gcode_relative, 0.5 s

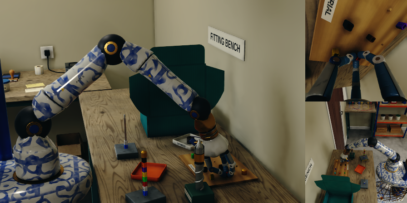R 663 -85 877, 38 3 -93, 92 7 38, 8, tips 0 -8 147, 12 6 147, -13 7 148. Base. Camera 179 -1391 1554, 18 94 -30, 98 -19 -3

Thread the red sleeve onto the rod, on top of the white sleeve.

G91 G1 X-1.4 Y1.6 Z18.5 A0.0 B0.0 C-0.5 S4.4
